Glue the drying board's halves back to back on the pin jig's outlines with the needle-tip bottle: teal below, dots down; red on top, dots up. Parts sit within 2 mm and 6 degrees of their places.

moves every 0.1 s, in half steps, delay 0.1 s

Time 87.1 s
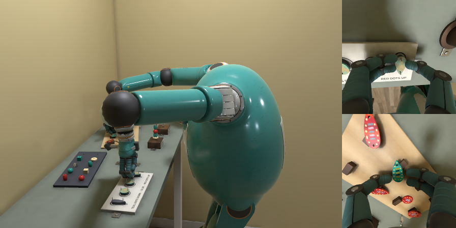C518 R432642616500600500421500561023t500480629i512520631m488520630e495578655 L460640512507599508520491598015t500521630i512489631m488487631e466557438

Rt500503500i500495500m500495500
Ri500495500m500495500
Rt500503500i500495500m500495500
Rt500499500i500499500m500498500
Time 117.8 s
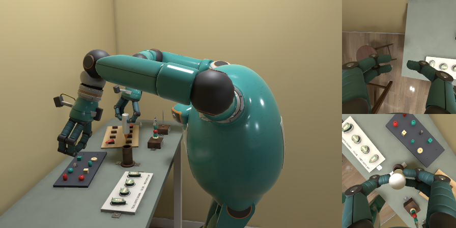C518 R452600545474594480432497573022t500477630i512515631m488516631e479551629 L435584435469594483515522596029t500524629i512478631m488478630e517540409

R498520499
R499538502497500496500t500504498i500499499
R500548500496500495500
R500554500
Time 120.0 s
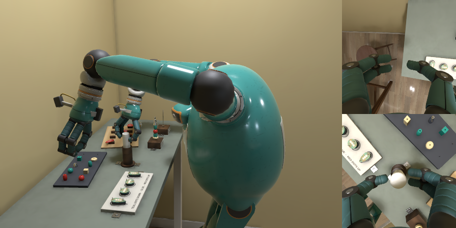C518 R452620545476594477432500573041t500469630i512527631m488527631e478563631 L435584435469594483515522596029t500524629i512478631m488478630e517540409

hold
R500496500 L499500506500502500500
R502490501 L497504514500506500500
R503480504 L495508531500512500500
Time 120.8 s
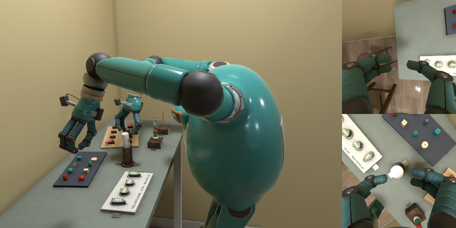C518 R453611548474594479435500576045t500468630i512530631m488530631e480557634 L432588451467594488535524590029t500524629i512478631m488478630e508541411

R504462561502524501500 L485530612496542498500e425504527
R502466573502530501500 L484530613496542498500e423502535
R501474581502534501500 L484528613496542498500
R500482586500536500500 L485532612495544497500
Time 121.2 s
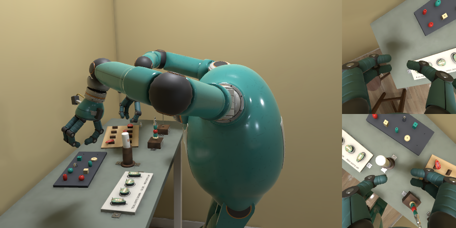C518 R453604564470594486453498588045t500468630i512530631m488530631e487552645 L428595476466594496562526574029t500524629i512478631m488478630e491542418

R500480588500538500500 L484528613496544500500
R500482586498538499500 L484530613496542500500
R500480586496536498500 L486532614496542500500e427514563
R500480586496536498500 L485530612497542501500
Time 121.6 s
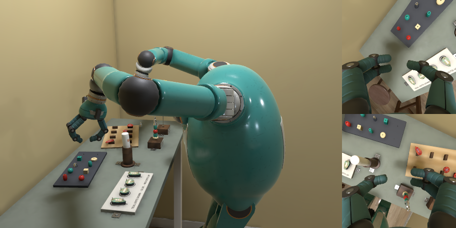C518 R454599583467594493479500598045t500468630i512530631m488530631e498550657 L425602501466594503582528549029t500524629i512478631m488478630e474546431

R500482586498536499500 L485528612496544503500
R501484577498532499500 L488530611496544503500
R500484570498528499500 L488530613495544502500
R500486561498526499500 L488530613495542502500
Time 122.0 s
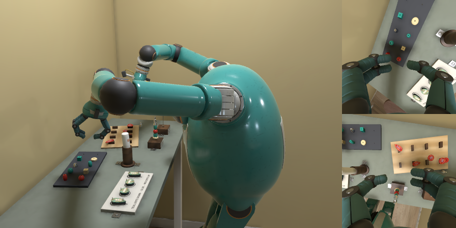C518 R454595600466594499504502600045t500468630i512530631m488530631e509548666 L422608526468594510594530519029t500524629i512478631m488478630e461551448

R499488549498522499500 L493530613494542499500e457516595
R499492536500516500500 L497530614491544495500e464514603
R501494525500510500500 L502528614490544493500
R499496515 L506528614489542490500
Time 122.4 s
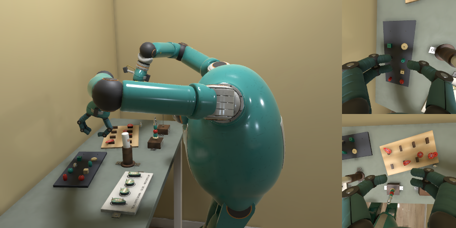C518 R454594608467594503516503599045t500468630i512530631m488530631e513547668 L421614548474596513596527490029t500524629i512478631m488478630e454554464

R499500506500502500500 L511530614486542488500
L513530615484544487500
L513528615485544485500
L511526605487538486500
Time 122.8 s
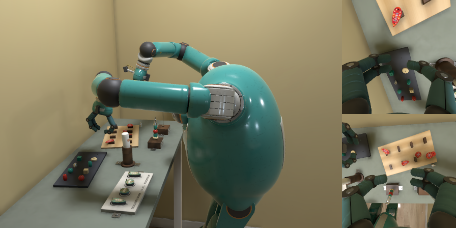C518 R454593610467594503518503598045t500468630i512530631m488530631e515547669 L424621576490599508587513453029t500524629i512478631m488478630e452560500

L510524589489532490500
L508524576490528493500
L506532562492524494500
L506546546495518497500
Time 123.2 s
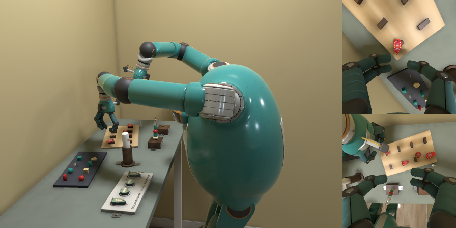C518 R454593610467594503517503598045t500468630i512530631m488530631e515547669 L426627593499600501576502435029t500524629i512478631m488478630e462565526

L501548525496510498500
L498536508
L497520501
hold
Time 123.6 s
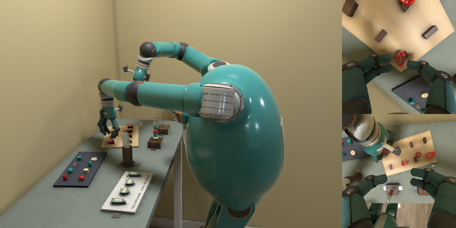C518 R454593610467594503517503598045t500468630i512530631m488530631e515547669 L427635596500600500573500431029t500524629i512478631m488478630e468570534

L500500500
hold
R500500500
L501504498
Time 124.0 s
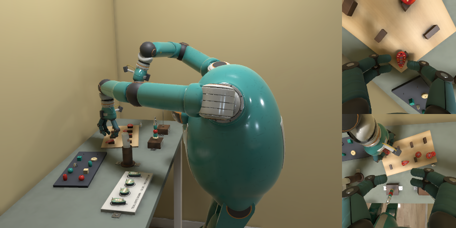C518 R454593610467594503517503598045t500468630i512530631m488530631e515547669 L427635596500600500573500431029t500524629i512478631m488478630e468570534

L501508498500498500500
L502514496
L504520497500498500500
L502522496
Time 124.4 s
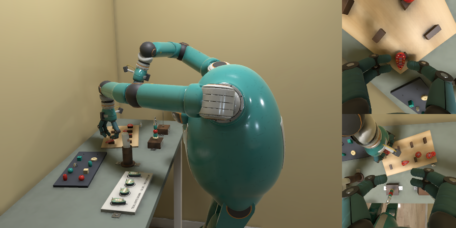C518 R454593610467594503517503598045t500468630i512530631m488530631e515547669 L427638595500600500574500432029t500524629i512478631m488478630e467572533

L500518500500498500500
L500508500
hold
L500500500
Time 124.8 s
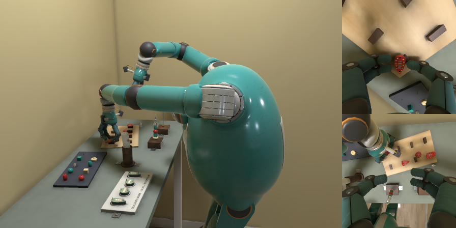C518 R454593610467594503517503598045t500468630i512530631m488530631e515547669 L427640595500600500574500433029t500524629i512478631m488478630e467573533

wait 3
L498500499
hold
L500502500
hold
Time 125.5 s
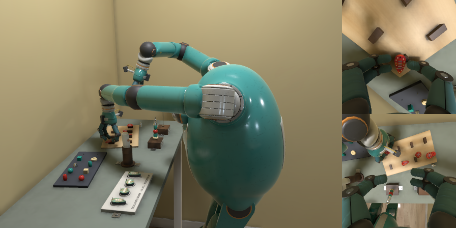C518 R454593610467594503517503598045t500468630i512530631m488530631e515547669 L427640595500600500574500433029t500524629i512478631m488478630e467573533

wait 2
Lt500495500i500505500m500505500
hold
Li500505500
Lt500497500i500505500m500505500
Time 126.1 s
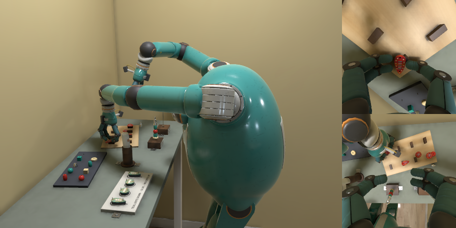C518 R454593610467594503517503598045t500468630i512530631m488530631e515547669 L427641595500600500574500433021t500520629i512481631m488482630e467573533

Li500505500m500505500
Lt500497500i500505500m500505500
Lt500501500i500501500m500500501
Lt500499499i500502499m500501499
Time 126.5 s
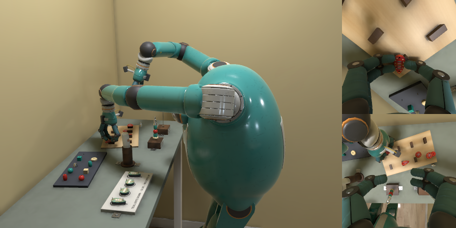C518 R454593610467594503517503598045t500468630i512530631m488530631e515547669 L427640595500600500574500433016t500518630i512485631m488485631e467573533

Lt500497498i500503498m500502498
Li500502498
Lt500496498i500504498m500503499
hold
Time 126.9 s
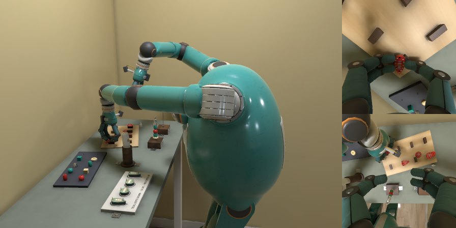C518 R454593610467594503517503598045t500468630i512530631m488530631e515547669 L427641595500600500574500433016t500518629i512485631m488485630e467573533

hold
L500490500
L500478500
L500460500
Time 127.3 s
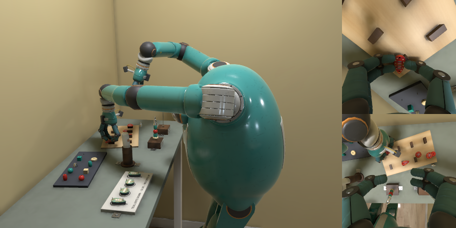C518 R454593610467594503517503598045t500468630i512530631m488530631e515547669 L427639595500600500574500433016t500518629i512485631m488486631e467572532

L500446500
L501436498502498501500
L502432492504496502500
L507426481505488503500
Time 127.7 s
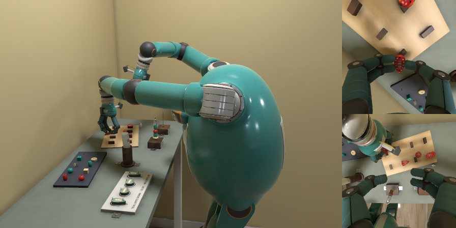C518 R454593610467594503517503598045t500468630i512530631m488530631e515547669 L427627595499600501575501434016t500519629i512485631m488486631e464564528

L514424469510478503500
L519432456515468506500
L522444444519462507500
L529450436520458508500
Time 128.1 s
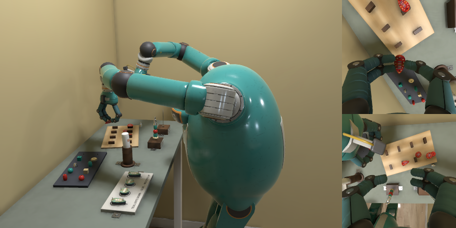C518 R454593610467594503517503598045t500468630i512530631m488530631e515547669 L430612587493599509585510449016t500519629i512485631m488486631e455554508

L532452429520452508500
L534456425521448507500
L535460424521444504500
L536468422518444500500
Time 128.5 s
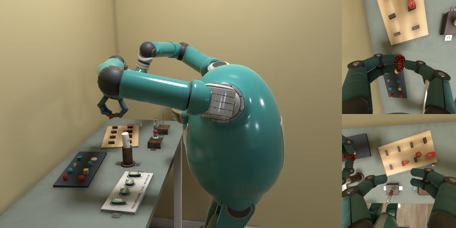C518 R454593610467594503517503598045t500468630i512530631m488530631e515547669 L436602574482597519596521480016t500519629i512485631m488486631e453549489

L537476420513444496500
L535484419511442492500
L533490418510442489500
L533498420507444486500
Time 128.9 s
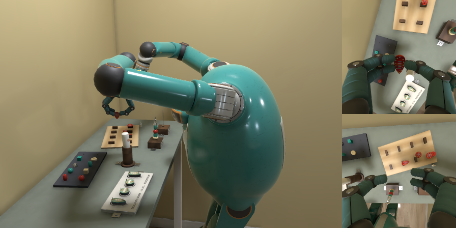C518 R454593610467594503517503598045t500468630i512530631m488530631e515547669 L444596554474594521594519530016t500519629i512485631m488486631e456544466

L532504422505444482500
L531514424502444483500
L531522424498444481500
L529528423498444478500e523498451
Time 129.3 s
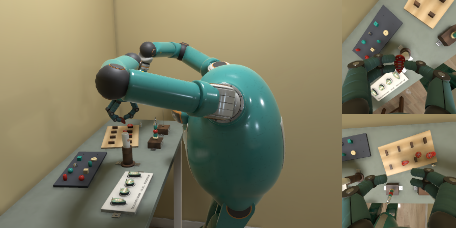C518 R454593610467594503517503598045t500468630i512530631m488530631e515547669 L451598537477596514574508566016t500519629i512485631m488486631e460544453

L528534424496444478500
L526542428494446477500
L527550431492450476500
L523560442494458481500
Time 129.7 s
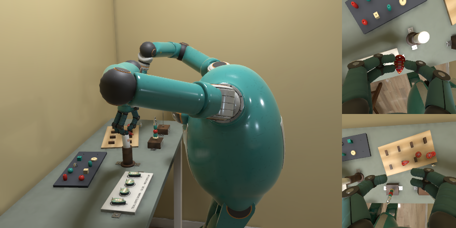C518 R454593610467594503517503598045t500468630i512530631m488530631e515547669 L457607520490599504542500591016t500519629i512485631m488486631e465546442

L515570458496468487500
L508572475497482492500
L504568488498492495500
L502562496
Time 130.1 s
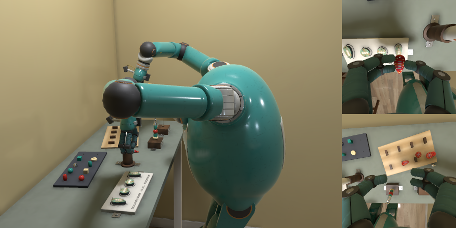C518 R454593610467594503517503598045t500468630i512530631m488530631e515547669 L461621512499600501523500597016t500519629i512485631m488486631e466553438

L500558500e493524505
L500548500
L500532500
L500518500
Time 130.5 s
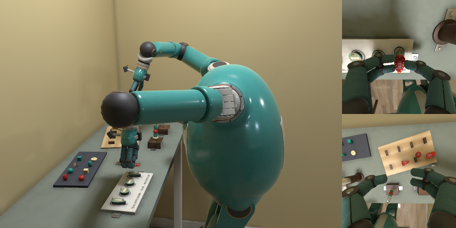C518 R454593610467594503517503598045t500468630i512530631m488530631e515547669 L461633512500600500522500598016t500519629i512485631m488486631e465558439

L500508500
hold
hold
hold
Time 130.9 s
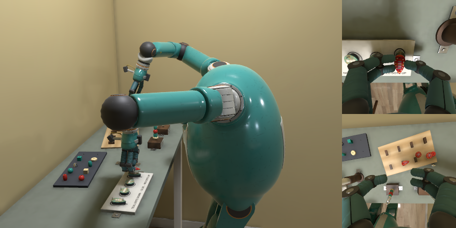C518 R454593610467594503517503598045t500468630i512530631m488530631e515547669 L461634512500600500522500597016t500519629i512485631m488486631e464559439

hold
hold
L500498500
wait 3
L499502502501498498500
L499504502502498496500
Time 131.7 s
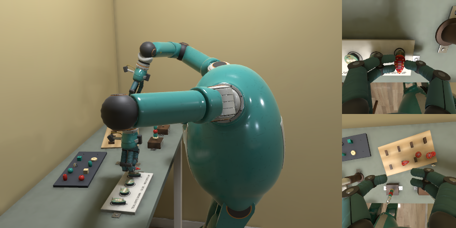C518 R454593610467594503517503598045t500468630i512530631m488530631e515547669 L461634512500600500522500598016t500519629i512485631m488486631e465559439

L501506503501498494500
L500506500501498494500
L500504500
hold
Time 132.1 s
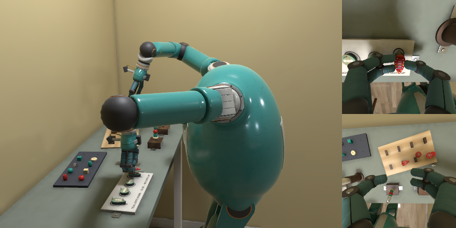C518 R454593610467594503517503598045t500468630i512530631m488530631e515547669 L461635512504600501521498598016t500519629i512485631m488486631e464560439

hold
L500502500
L500506500501502498500
L500510500
L501510498
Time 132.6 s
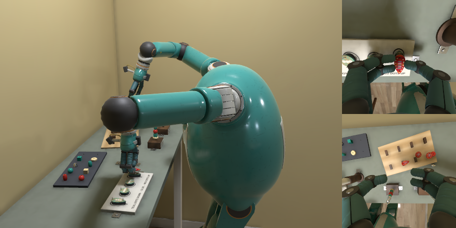C518 R454593610467594503517503598045t500468630i512530631m488530631e515547669 L461636512505600502521497598016t500519629i512485631m488486631e464561439

L500508500
L500508500
L500510500
L500510500
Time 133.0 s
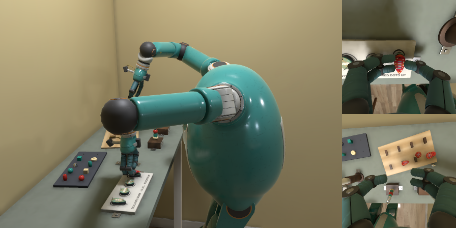C518 R454593610467594503517503598045t500468630i512530631m488530631e515547669 L461638512505600502521497598016t500519629i512485631m488486631e464561439

L500508500
hold
hold
hold
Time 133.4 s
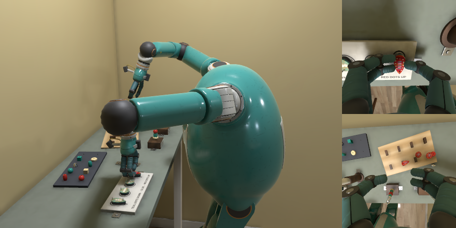C518 R454593610467594503517503598045t500468630i512530631m488530631e515547669 L461639512505600502521497598016t500518629i512485631m488485631e464562439

hold
Rt500503500i500496500m500496500 Lt500498499i500503498m500502499
Lt500499500i500501500m500501500
Ri500499500m500499500 Lt500501500i500499500m500499500
Rt500504499i500499499m500499499 Lt500503500i500497500m500497500
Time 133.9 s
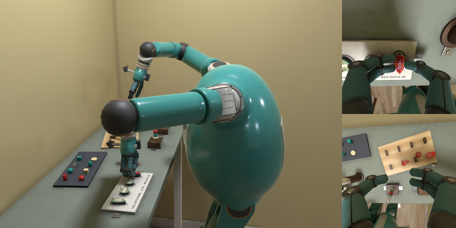C518 R454593610467594503517503598039t500471630i512527631m488527631e515547669 L461639512505600502521497598016t500519629i512485631m488486631e464562439

Rt500500499i500499500 Lt500504500i500496500m500496500
Rt500501499i500497499m500497499 Lt500506500i500493500m500493500
Rt500502499m500497499 Lt500509501i500489500m500489500
Rt500500501i500500501m500500501 Lt500507501
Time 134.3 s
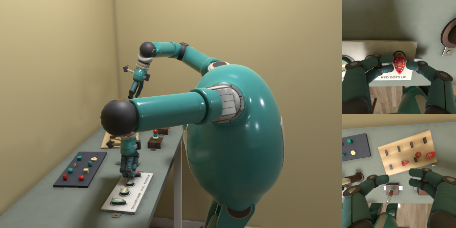C518 R454593610467594503517503598036t500472629i512526630m488526630e515547669 L461640512505600502521497598027t500524629i512480631m488480631e464562439

Ri500501501m500501501
Lt500501500
Ri500501500 Lt500500499
hold
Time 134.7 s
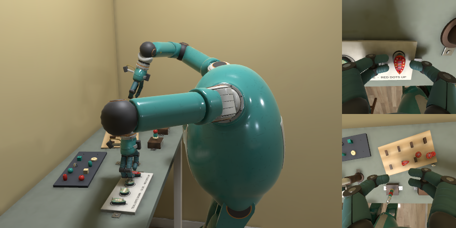C518 R454593610467594503517503598037t500472630i512526631m488526631e515547669 L461640512505600502521497598040t500529629i512472631m488472631e464562439

R499502502 L500498500
R498506508500502500500 L500490500
R496514516500504500500 L500480500501500503500
R494526529500506500500 L496466500502500505500
R491538543500508500500 L491452500502498510500
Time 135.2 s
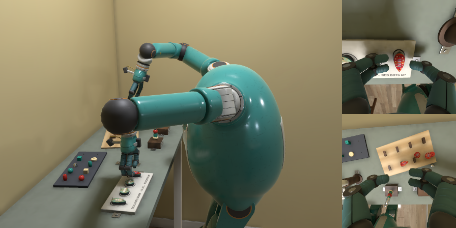C518 R453597613467594504520503598037t500472630i512527631m488526631e516548670 L461635512503600502521497598040t500529629i512472631m488472631e465560439

R487548559500512500500e529512517 L480440499506498519500
R486560570501514498500 L471434499507498526500
R483566577501516498500 L461426498507498531500
R481566580501516494500 L454422498507498531500e524456483
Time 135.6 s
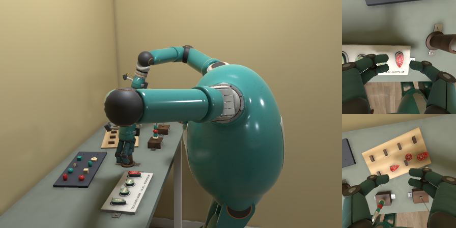C518 R450609628469595508530502595037t500472630i512527631m488526631e523552674 L454621512485599507520496598040t500529629i512472631m488472631e469552435

R480568582496516482500 L450422497506498523500
R480568578490516472500 L447424497502498517500
R482568569486514466500 L449428498502498510500
R483564559486510466500 L454434498501498507500
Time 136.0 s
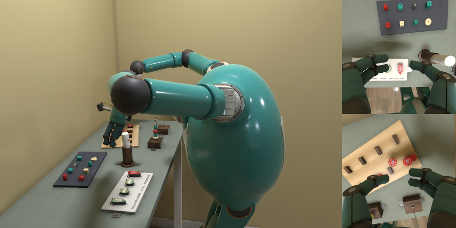C518 R447622643484599505540502592037t500472630i512527631m488526631e522557675 L445606512472595509520497598040t500529629i512472631m488472631e472546433

R491560536492506476500 L462446499500498504500
R496552516498504487500 L471458499500498504500
R497536505 L481472497
R499522502 L489482499
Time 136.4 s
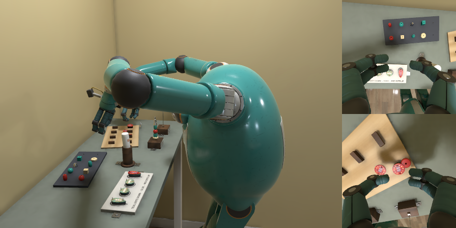C518 R446635649500600500544500590037t500472630i512527631m488526631e515564672 L437595511468594509518497598040t500529629i512472631m488472631e473542434

R500510500 L495492502
hold
R500500500
hold
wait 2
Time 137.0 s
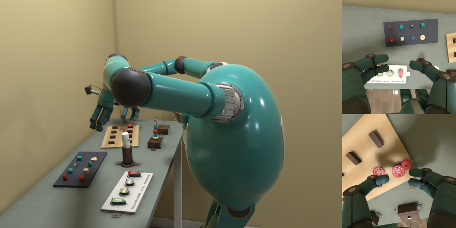C518 R446636649500600500544500590037t500472630i512527631m488526631e515565672 L436593511468594509518497598040t500529629i512472631m488472631e473542434

L498502499
hold
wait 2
R500504500
R500512500
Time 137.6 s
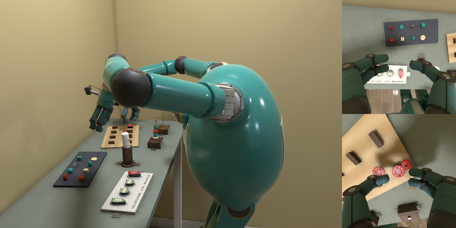C518 R446636649500600500544500590037t500472630i512527631m488526631e515565672 L436594511468594509518497598040t500529629i512472631m488472631e473542434

R498520499
R498522499
R501518498
R501514498
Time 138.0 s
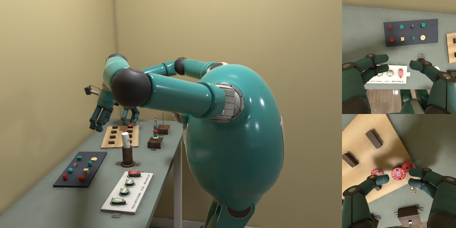C518 R445640649500600500544500590037t500472630i512527631m488526631e515567672 L436594511468594509518497598040t500529629i512472631m488472631e473542434

hold
hold
hold
R499500502
hold
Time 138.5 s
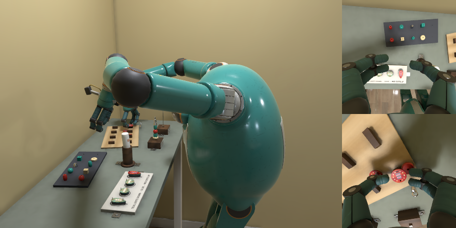C518 R446641649500600500544500590037t500472630i512527631m488526631e515568672 L436594511468594509518497598040t500529629i512472631m488472631e473542434

hold
R500502500
hold
hold
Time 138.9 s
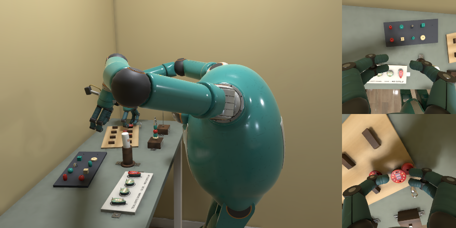C518 R445642650500600500544500590037t500472630i512526631m488526631e515568672 L436594511468594509518497598040t500529629i512472631m488472631e473542434

Rt500505500i500496500m500496500
Ri500495500m500495500
Rt500505500i500495500m500495500
Ri500495500m500495500
Rt500502500i500495500m500495500
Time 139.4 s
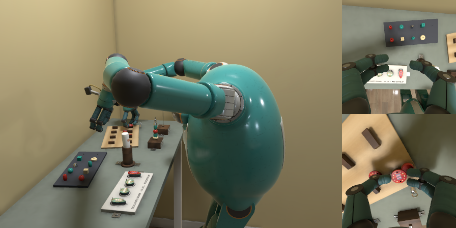C518 R445642649500600500544500590027t500477630i512522631m488521631e515568672 L436594511468594509518497598040t500529629i512472631m488472631e473542434

Rt500502500i500495500m500495500
Rt500498500i500498500m500500499
Rt500501499i500499499m500499499
Rt500503498i500499499m500498499
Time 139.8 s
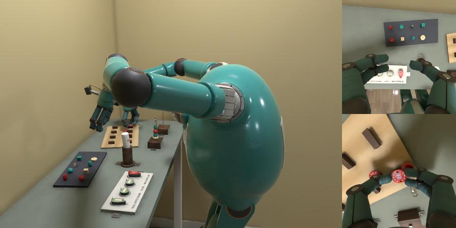C518 R445642649500600500544500590025t500477630i512518631m488519631e515568672 L436594511468594509518497598040t500529629i512472631m488472631e473542434

hold
Rt500504499i500497499m500497499
Rm500496499
hold
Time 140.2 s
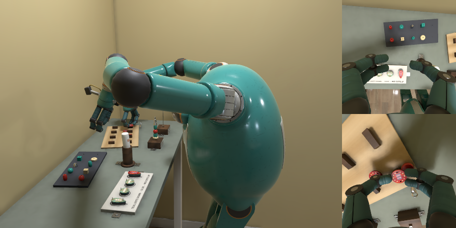C518 R445642649500600500544500590023t500478629i512518630m488519630e515568672 L436594511468594509518497598040t500529629i512472631m488472631e473542434

R502498501 L501500498
R502490501 L501500494
R500478500 L500498487
R498460499 L499496475497500501500
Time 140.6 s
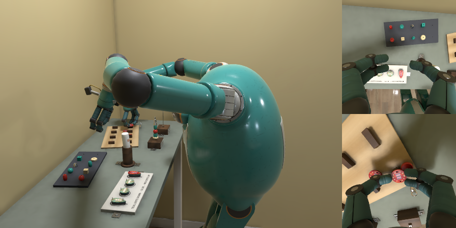C518 R446640650500600500544500590023t500478630i512518630m488518631e515567672 L436594510468594509518497598040t500529629i512472631m488472631e474542433

R500446500 L500496466495500502500
R502436496 L499494454495498502500
R503432490499500502500 L498492443496498500500
R503426472498500504500 L499492432494500499500
